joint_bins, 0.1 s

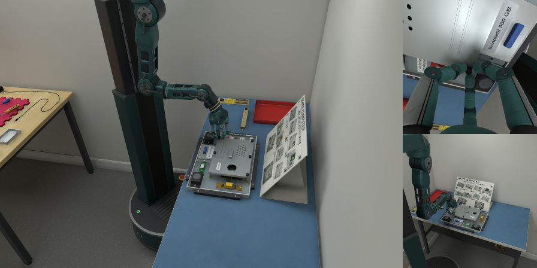R joints -28 -16 109 -7 -54 -169, 327 121 71, 0 0 -100, -94 -33 0, 14, tips 0 -15 153, 13 8 153, -14 8 153. Torso joints 825. Base. Camera 1135 -799 1043, -56 55 -62, 73 68 -5

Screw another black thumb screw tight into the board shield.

118 130 126 100 118 171 6 128 132 126 124 125 125 132 126 125 128 128 128 128
